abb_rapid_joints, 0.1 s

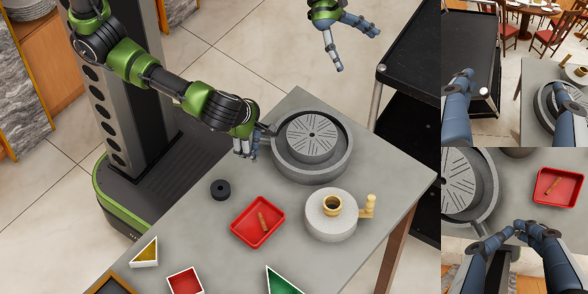R joints -2 -2 93 41 -88 79, 470 -135 127, 16 2 -99, 15 -99 0, 1, tips 0 -9 145, 12 8 146, -12 11 146. L joints 17 -14 100 67 -66 29, 540 217 210, 85 -7 -52, -6 -100 3, 126, tips 0 75 145, 12 -74 147, -12 -74 147. Torso joints 816. Base. Camera 1087 -926 1624, -38 42 -83, 80 60 -6
T_ROB_R: MoveAbsJ [-1.8,-2.4,93.2,40.5,-88.1,79.1], vmax, fine, tool0;
T_ROB_R: g_MoveTo 1.2;
T_ROB_R: Set_thumb [0.0,-9.2,145.0];
T_ROB_R: Set_index [11.5,7.5,146.3];
T_ROB_R: Set_middle [-11.5,10.7,146.3];
T_ROB_L: MoveAbsJ [16.7,-13.9,100.1,67.1,-65.9,28.9], vmax, fine, tool0;
T_ROB_L: g_MoveTo 126.1;
T_ROB_L: Set_thumb [0.0,75.2,145.4];
T_ROB_L: Set_index [11.5,-74.1,146.5];
T_ROB_L: Set_middle [-11.5,-74.1,146.5];
Set_torso [816.2];
Set_base [0.0,0.0,0.0];

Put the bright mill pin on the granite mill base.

T_ROB_R: MoveAbsJ [-9.2,3.9,89.4,40.8,-89.0,81.7], vmax, fine, tool0;
T_ROB_R: g_MoveTo 0.0;
T_ROB_R: Set_thumb [0.0,-7.0,143.9];
T_ROB_R: Set_index [11.5,5.0,145.3];
T_ROB_R: Set_middle [-11.5,8.4,145.6];
T_ROB_L: MoveAbsJ [16.8,-13.9,100.1,67.2,-66.0,28.8], vmax, fine, tool0;
Set_base [-0.1,0.0,0.0];
